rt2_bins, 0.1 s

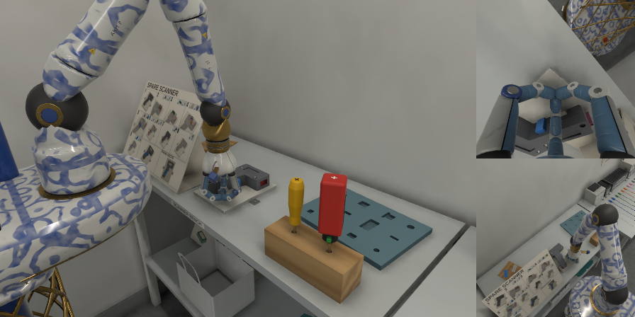R 375 -105 828, 0 1 -100, -24 97 0, 2, tips 0 -9 132, 8 4 132, -8 5 132. Base. Camera -73 -743 1303, 57 71 -42, 77 -64 -5

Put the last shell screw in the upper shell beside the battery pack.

0 129 128 129 128 128 128 255 128 128 128 128 128 128 128 128 128 128 128 128
